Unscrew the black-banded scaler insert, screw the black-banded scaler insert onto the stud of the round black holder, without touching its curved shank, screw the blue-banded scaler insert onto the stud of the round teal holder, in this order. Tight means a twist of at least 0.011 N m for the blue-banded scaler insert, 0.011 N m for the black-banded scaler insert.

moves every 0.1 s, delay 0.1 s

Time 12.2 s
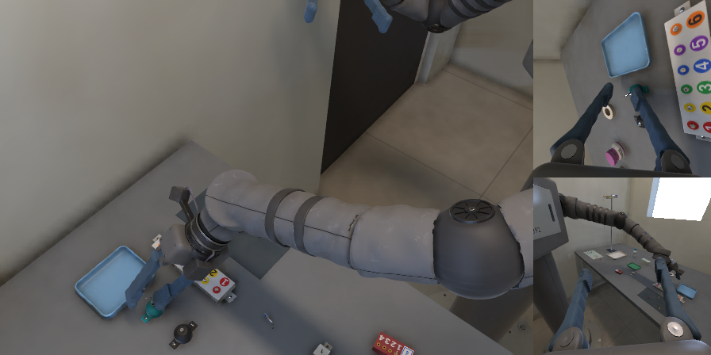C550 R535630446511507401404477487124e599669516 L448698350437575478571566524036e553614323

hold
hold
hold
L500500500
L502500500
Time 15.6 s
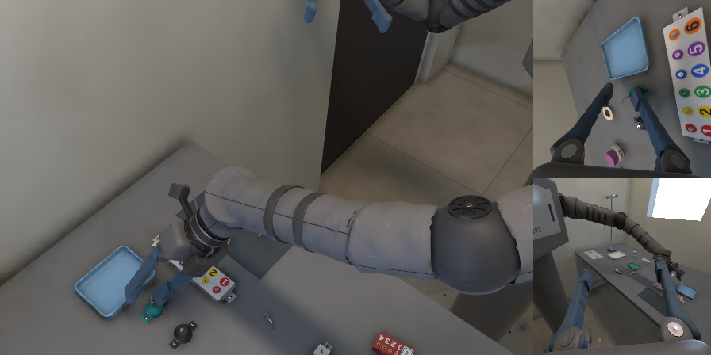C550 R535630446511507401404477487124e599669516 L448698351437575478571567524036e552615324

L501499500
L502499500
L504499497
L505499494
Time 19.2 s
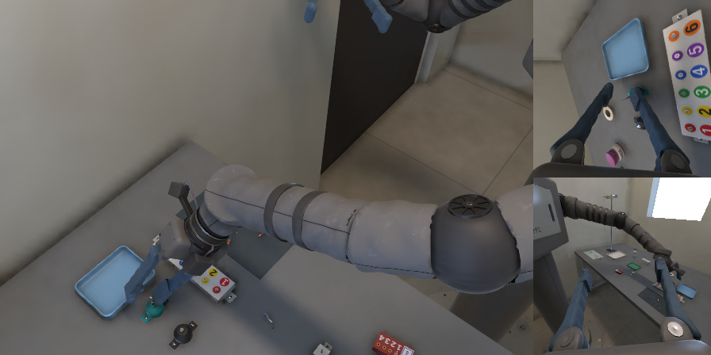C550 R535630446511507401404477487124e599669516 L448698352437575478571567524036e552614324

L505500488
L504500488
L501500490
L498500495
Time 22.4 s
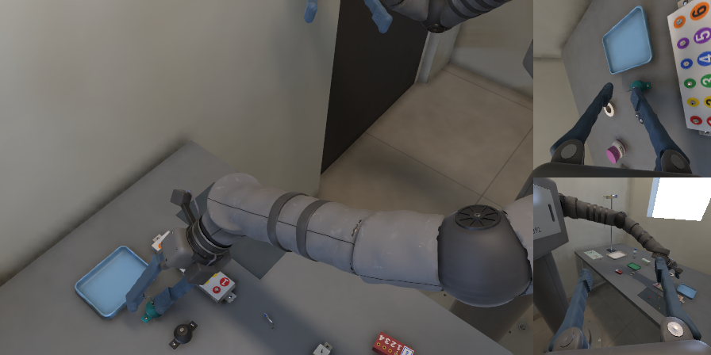C550 R535630446511507401404477487124e599669516 L449698349437575478571566524036e553614321

L496501510
L497501506
hold
hold
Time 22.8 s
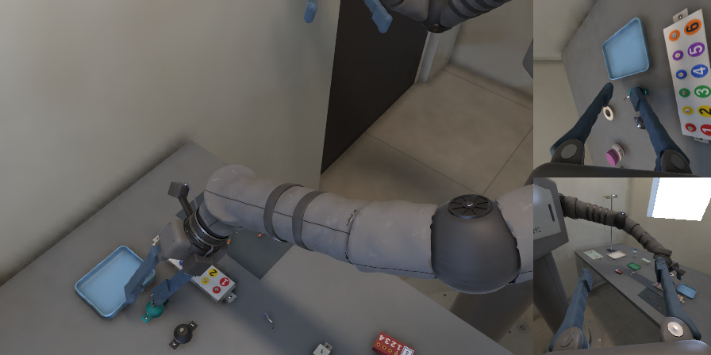C550 R535630446511507401404477487124e599669516 L448698352437575478571566524036e552614324

hold
hold
L501500500
L502500500
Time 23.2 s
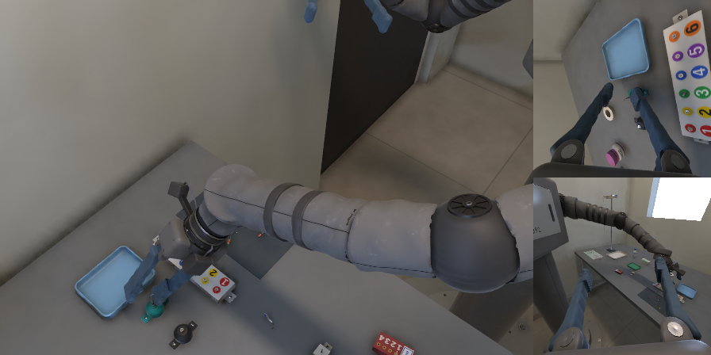C550 R535630446511507401404477487124e599669516 L448698352437575478571567524036e552614324

L504500497
L505500492
L505500488
L504500488
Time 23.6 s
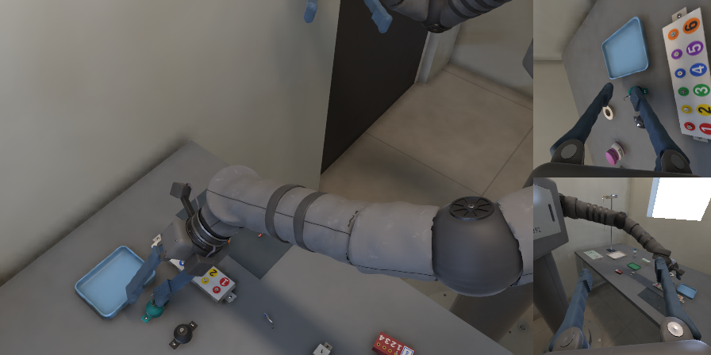C550 R535630446511507401404477487124e599669516 L449698350437574478570567524036e553614321

L501500491
L498500495
L496500502
L496500508
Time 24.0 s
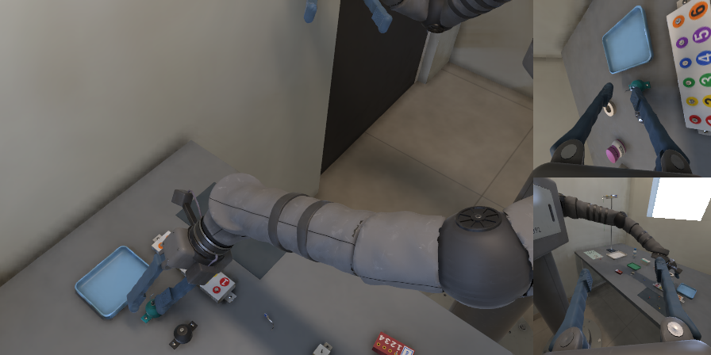C550 R535630446511507401404477487124e599669516 L449698347437574478570567524036e553614320

L495500512
L495500513
L497500509
L500500506
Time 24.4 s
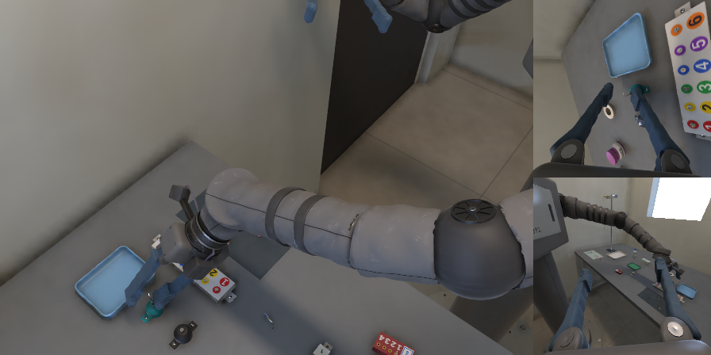C550 R535630446511507401404477487124e599669516 L448698351437575478571567524036e552614324

L503500498
L505500493
L505500488
L504500488
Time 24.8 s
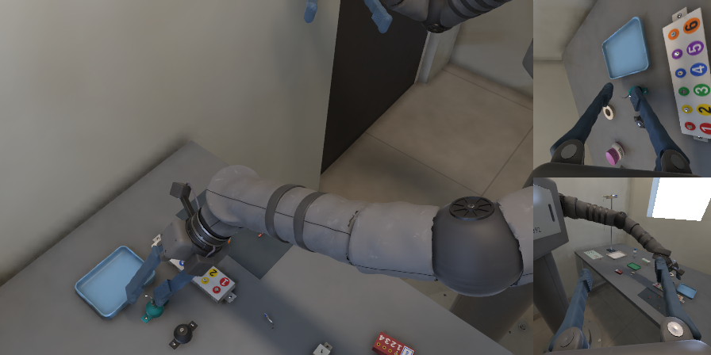C550 R535630446511507401404477487124e599669516 L449698350437574478570567524036e553614321

L501500490
L498500495
L496500502
L496500508
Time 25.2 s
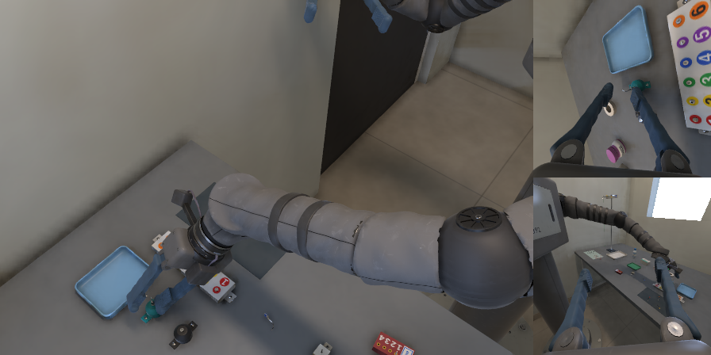C550 R535630446511507401404477487124e599669516 L449698347437575478570567524036e553613320

L495500512
L495500513
L496500509
hold
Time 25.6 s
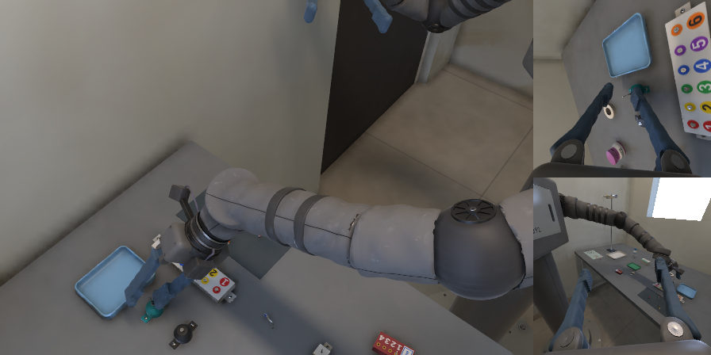C550 R535630446511507401404477487124e599669516 L448697351437575478571566524036e552614323

hold
hold
L500500501
L502500500
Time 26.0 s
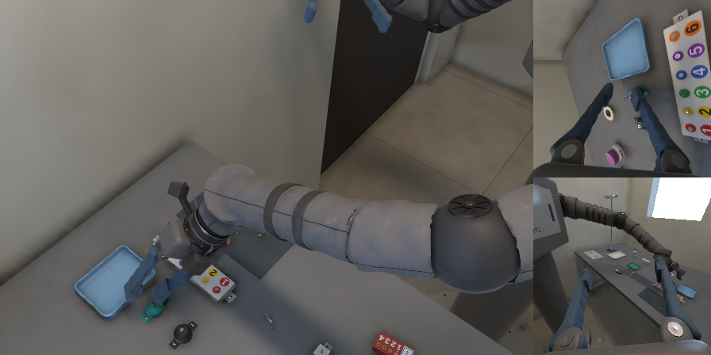C550 R535630446511507401404477487124e599669516 L448697352437575478571567524036e552614324

L504500497
L505501492
L505501488
L504500488
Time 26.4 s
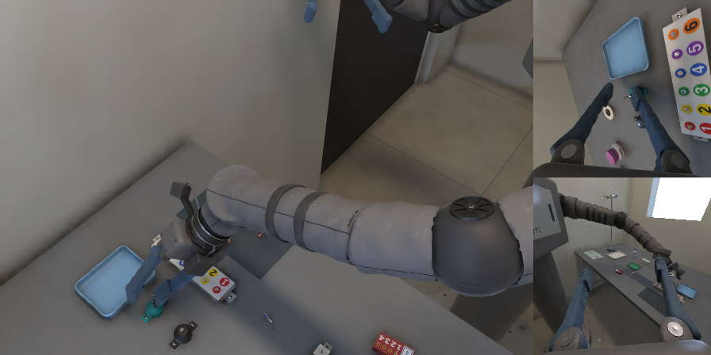C550 R535630446511507401404477487124e599669516 L449698350437574478570567524036e553614321

L501500490
L498500495
L496500502
L496500508
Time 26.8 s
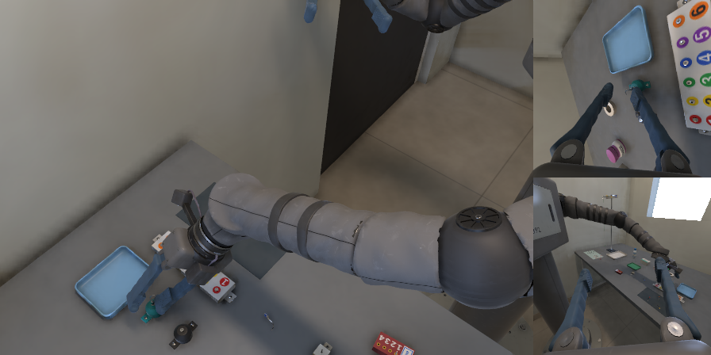C550 R535630446511507401404477487124e599669516 L449698347437575478570567524036e553613320

L495500512
L495500513
L496500509
hold
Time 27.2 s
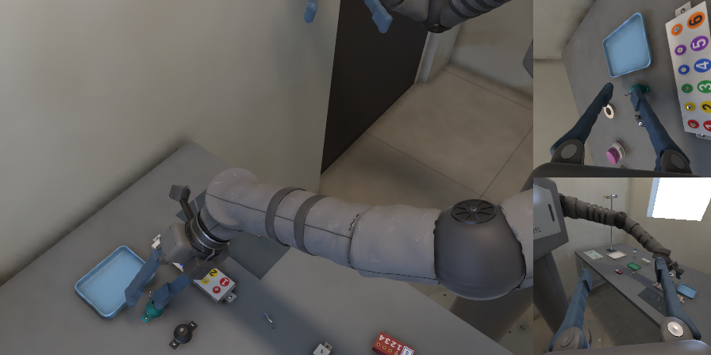C550 R535630446511507401404477487124e599669516 L448697351437575478571566524036e552614323

hold
hold
L501500500
L502500499
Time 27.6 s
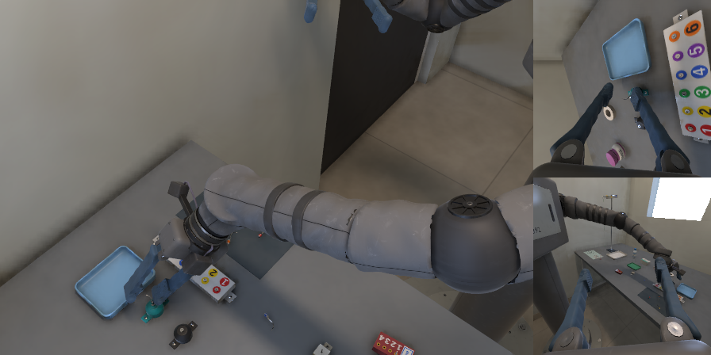C550 R535630446511507401404477487124e599669516 L448697352437575478571567524036e552614324

L504500496
L505500493
L505500490
L504500489
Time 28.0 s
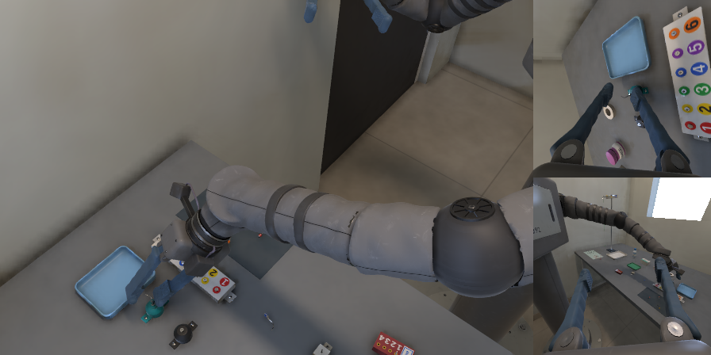C550 R535630446511507401404477487124e599669516 L449697350437574478570567524036e553614321

L501500491
L498500495
L496500502
L496500507
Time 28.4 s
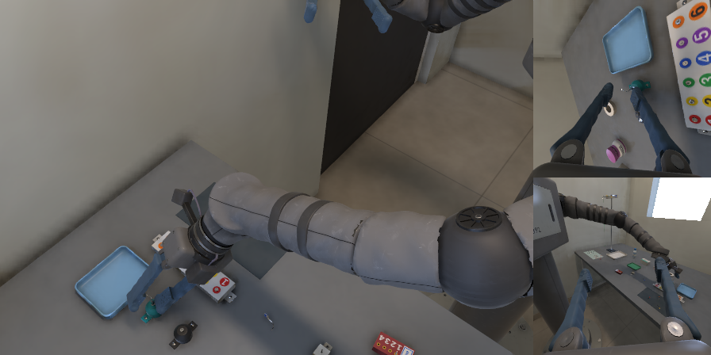C550 R535630446511507401404477487124e599669516 L449697347437574478570567524036e553613320

L495500510
L495500511
L496500508
hold
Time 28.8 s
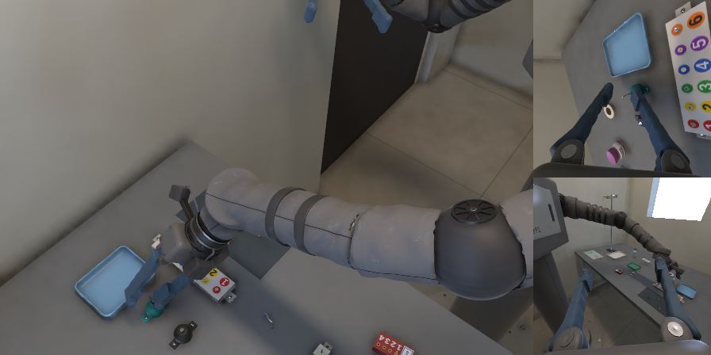C550 R535630446511507401404477487124e599669516 L448697350437575478571566524036e552614323

hold
hold
hold
L501500500
L503500501501499500500
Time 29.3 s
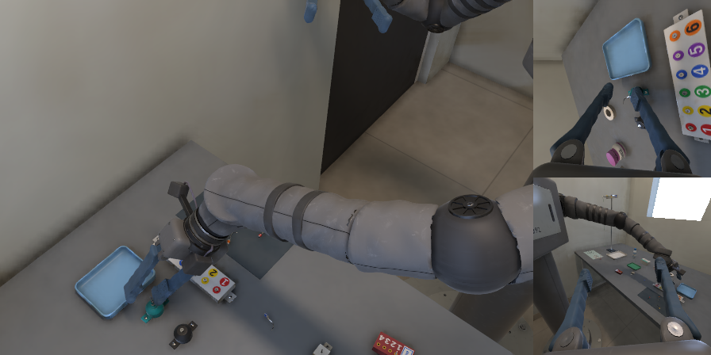C550 R535630446511507401404477487124e599669516 L448697351437575478571567524036e552614324

L505501501510496499500
L505501501520492497500
L504502501527490496500
L502502501530488494500
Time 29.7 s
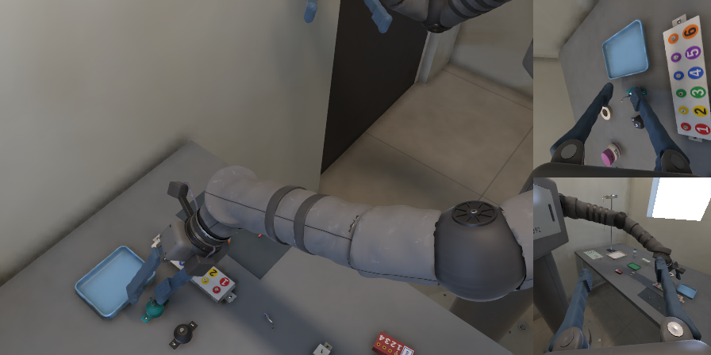C550 R535630446511507401404477487124e599669516 L449698352439578485570561536036e554615319

L501503501531488493500
L501505500531487492500
L500506500531487491500
L500507500530487491484
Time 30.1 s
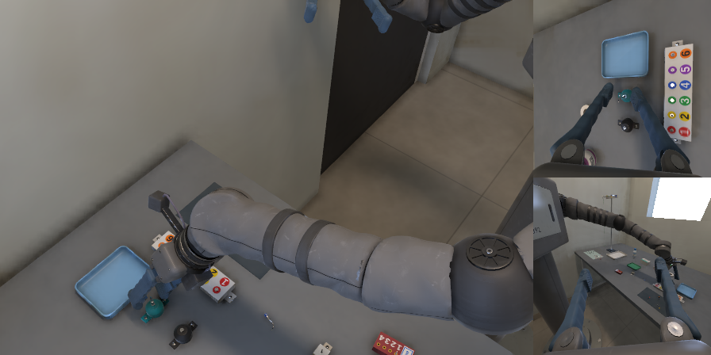C550 R535630446511507401404477487124e599669516 L450699352447585505567538564036e556620313

L499508500530486489500
L499509499528487489479
L499507500520491492500
L500503500511495496500
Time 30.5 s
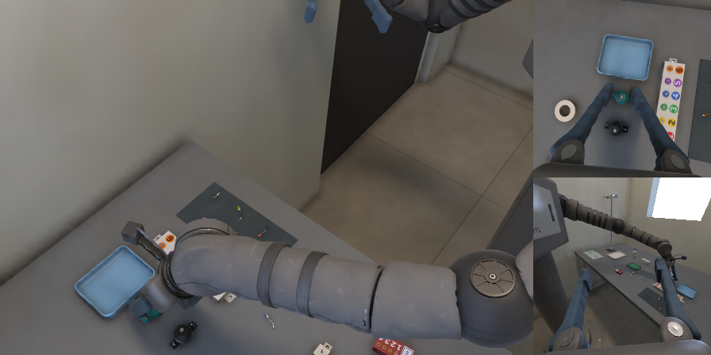C550 R535630446511507401404477487124e599669516 L449702352455585527557504582022e557626315

L500501501
hold
hold
hold
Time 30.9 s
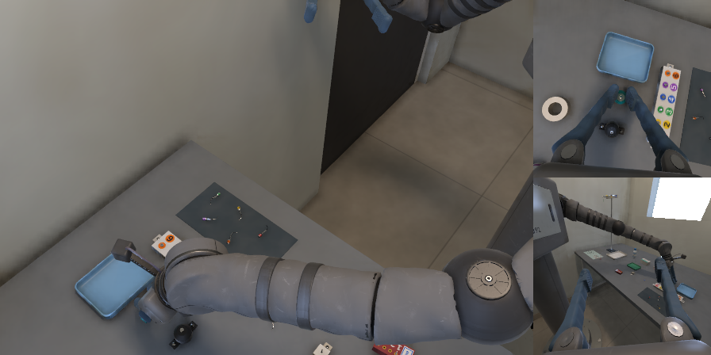C550 R535630446511507401404477487124e599669516 L449702352456585530556500583015e557626316

L500500500
L500500500500500500485
hold
hold
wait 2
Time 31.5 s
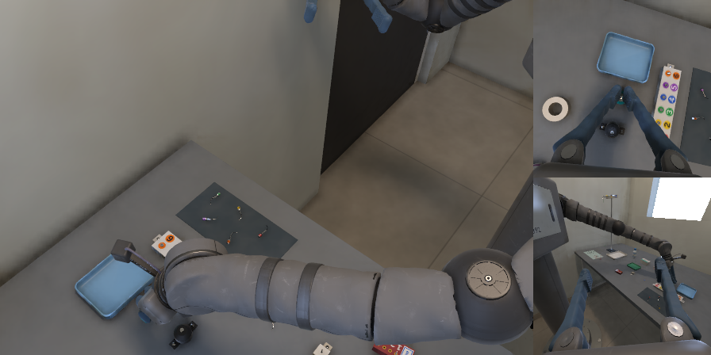C550 R535630446511507401404477487124e599669516 L449702352456585530556500583003e557626316

hold
hold
L500500500500497500500
L500500500500494500500
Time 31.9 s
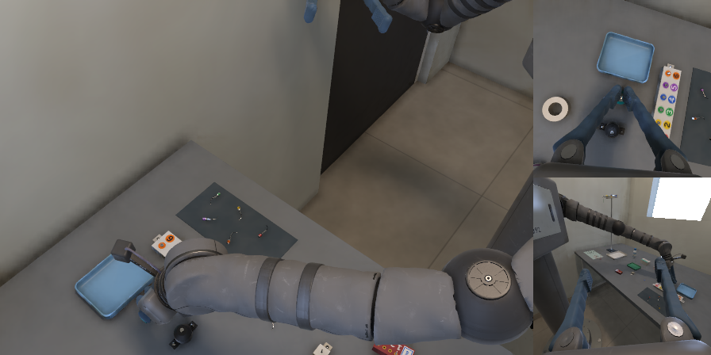C550 R535630446511507401404477487124e599669516 L449702352456585529555500584003e557626315

L500500500500489500500
L500500499500484500500
L500500499500481500500
L500500499500479500500
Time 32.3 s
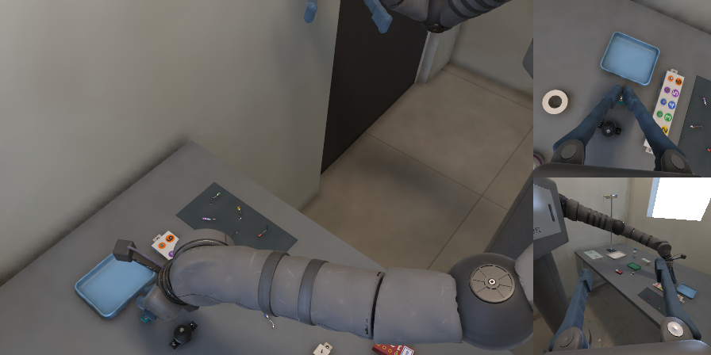C550 R535630446511507401404477487124e599669516 L449702351451585521541501591003e558625313

L500500499501479500500
L500500498501478500500
L500500498501478500500
L500500498500477500500
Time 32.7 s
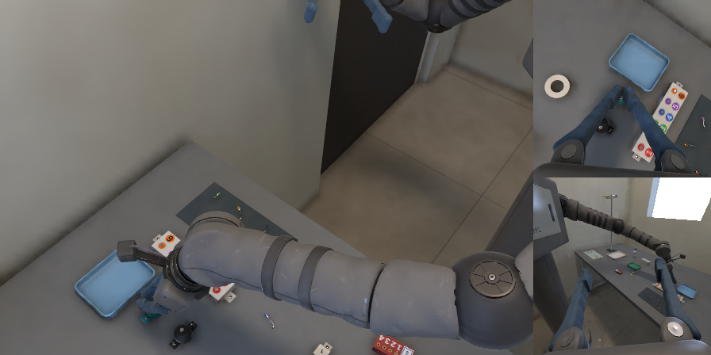C550 R535630446511507401404477487124e599669516 L449702351447585509518500598003e557624314

L500500498500477500500
L500500498501477500500
L500500498501477500500
L501500498501478500500
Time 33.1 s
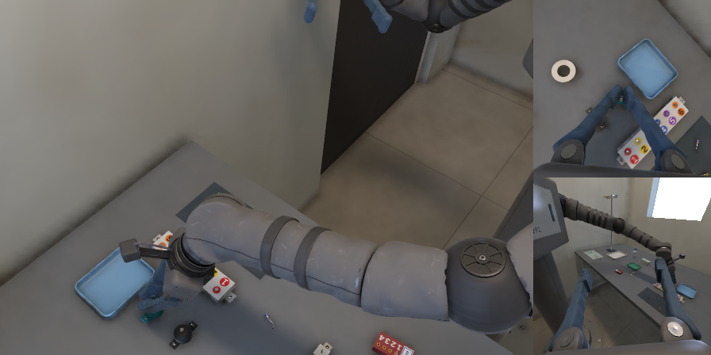C550 R535630446511507401404477487124e599669516 L449702350447585494489500599003e555623318

L501500498500478500500
L501500499500478500500
L501500499500479500500
L501500499500480500500
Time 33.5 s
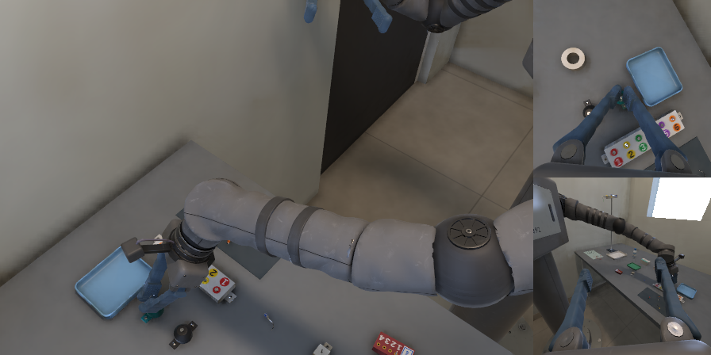C550 R535630446511507401404477487124e599669516 L449702350450585482468500595003e554622326

L501500499501483500500
L501500499501487500518
L501500500501492500500
L501500500500496500500
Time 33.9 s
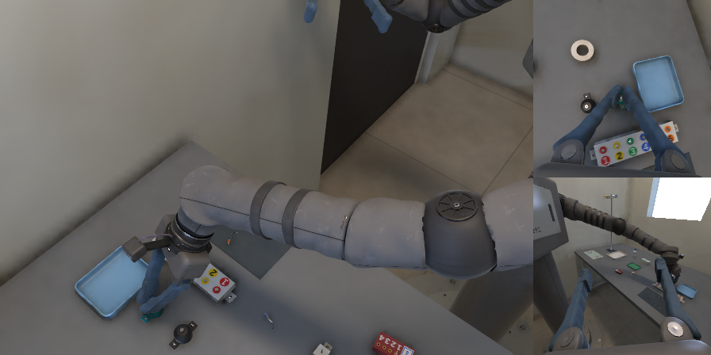C550 R535630446511507401404477487124e599669516 L449702349453585475453500588008e553622333

hold
L499499499500501500500
L499499500500511500500
L498498501500523500500
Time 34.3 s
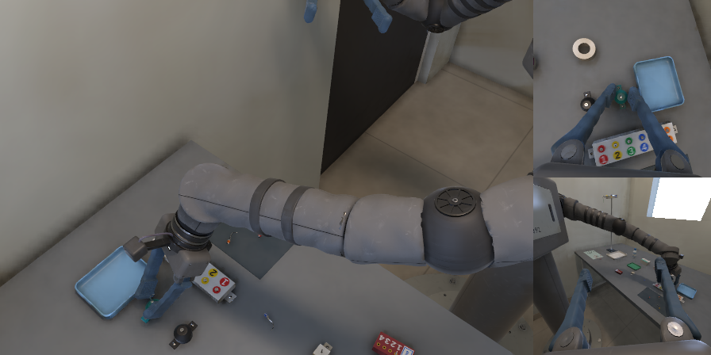C550 R535630446511507401404477487124e599669516 L449702350452585477457500590024e553622332

L499498502500531500500
L499498503500535500500
L500498504500536500500
L500499503501537500500
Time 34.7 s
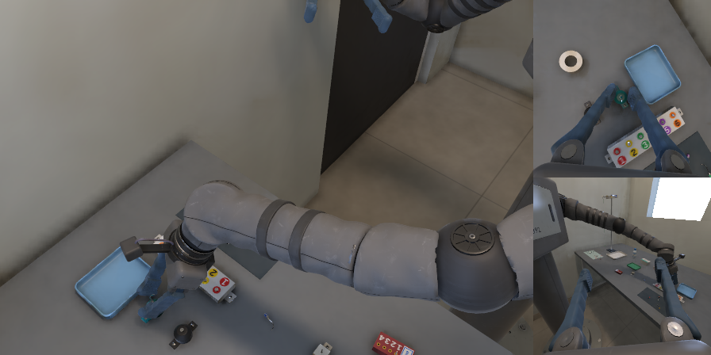C550 R535630446511507401404477487124e599669516 L449701350448585494490501599024e555622319

L500500503501537500500
L500501503501537501496
L500502502501537501500
L501502502501535500491
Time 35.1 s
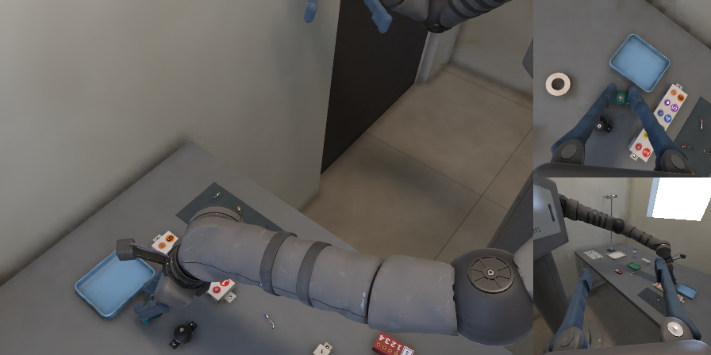C550 R535630446511507401404477487124e599669516 L449702351450585516531500595020e557624313

L500501501500525500500
L501501502500515501500
L501500501500506501500
hold
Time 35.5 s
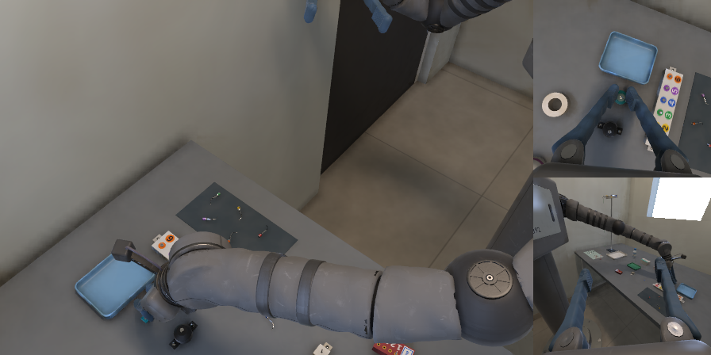C550 R535630446511507401404477487124e599669516 L449702352454585527551500586015e557626314

hold
hold
hold
L500500500500500500485
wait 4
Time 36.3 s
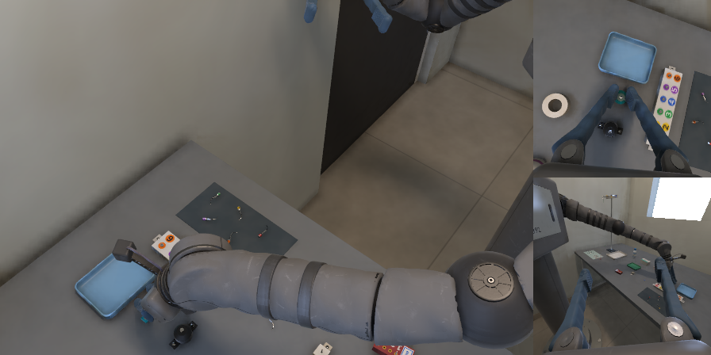C550 R535630446511507401404477487124e599669516 L449702352454585527551500586005e557626314

hold
hold
L500500500500497500500
L500500500500493500500
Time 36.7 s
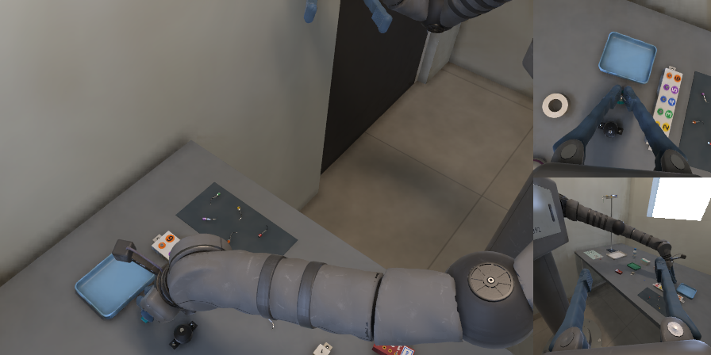C550 R535630446511507401404477487124e599669516 L449702352454585526550500587003e557626314

L499500499500488500500
L499500499500484500500
L499500499500481500500
L499500499501480500500
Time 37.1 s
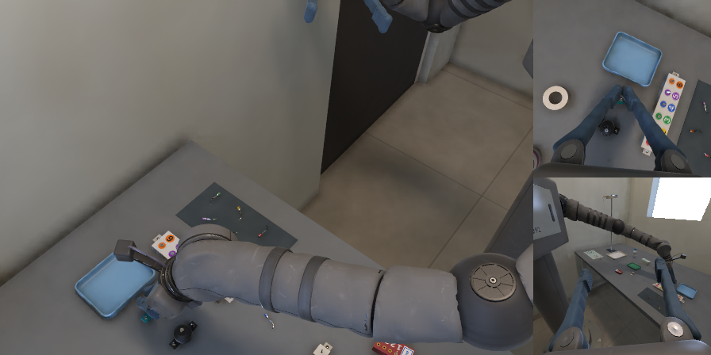C550 R535630446511507401404477487124e599669516 L449702351450585517533501594003e557624313

L499500499501479500500
L499499498501479500500
L500499498500479500500
L500499498500478500500
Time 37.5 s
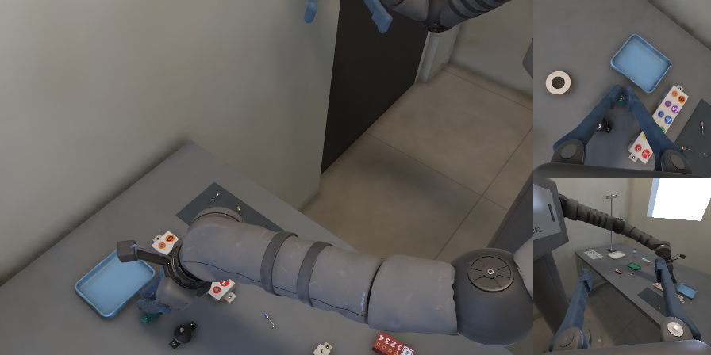C550 R535630446511507401404477487124e599669516 L449702351447585506513500599003e557623314

L500499498500478500500
L500499498501478500500
L500499498501479500500
L500499498500479500500
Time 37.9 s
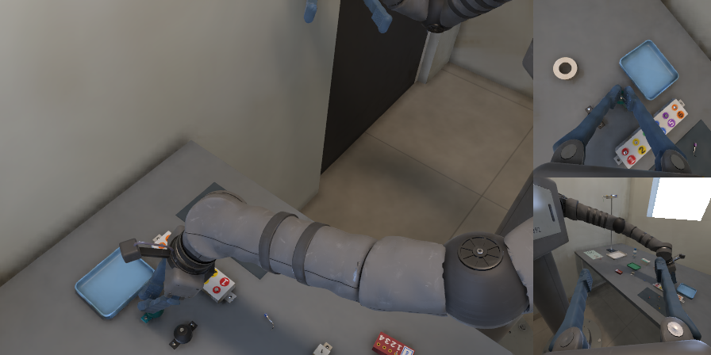C550 R535630446511507401404477487124e599669516 L449702350448585492485500599003e555622319

L501500499500479500500
L501500499500479500500
L501500499500480500500
L501500498499480500500
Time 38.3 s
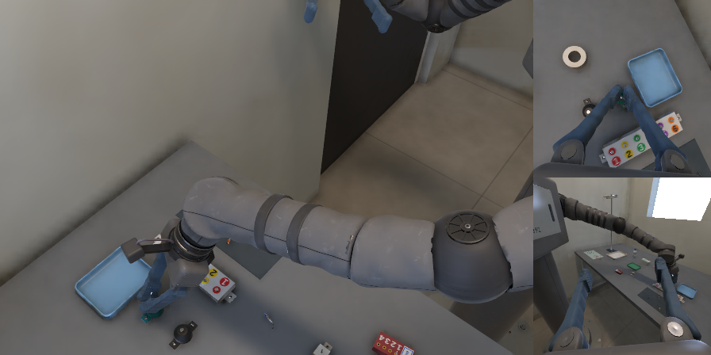C550 R535630446511507401404477487124e599669516 L449702349450585482465499594003e553621327

L501500499499481500500
L501500499499482500500
L501500499500486500500
L500499500500489500500
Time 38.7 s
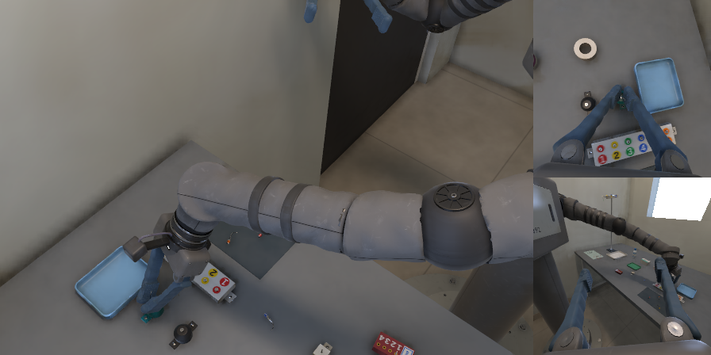C550 R535630446511507401404477487124e599669516 L449702349456585471445500584003e552622337

hold
L500500500
hold
hold
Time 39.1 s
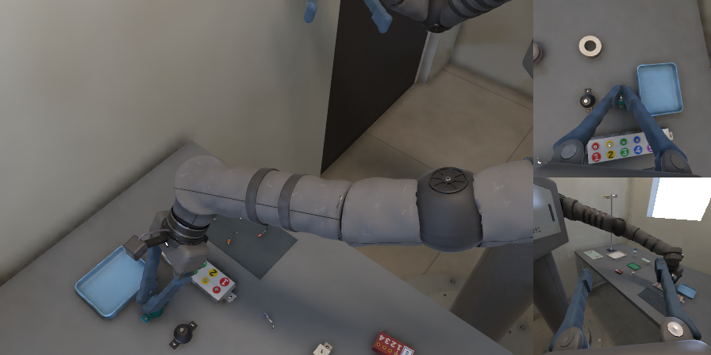C550 R535630446511507401404477487124e599669516 L449702349457585469442500581003e552622341

L500499500
L500497500
L500495500
L501493499500499500500
L506492495500497500500
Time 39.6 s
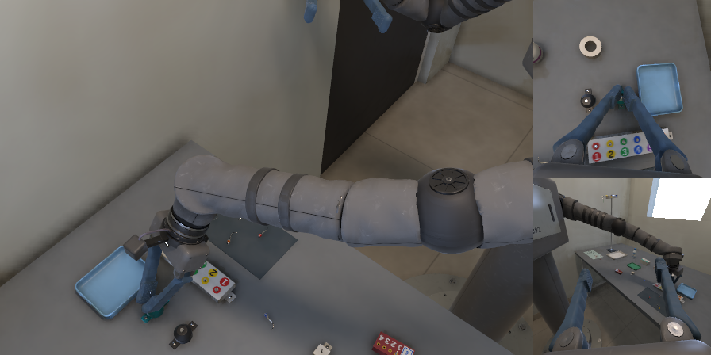C550 R535630446511507401404477487124e599669516 L449701349457585469442500582003e552621340

L512493489500494500500
L521495481500489500500
L528498476500484499500
L530501474500480499500
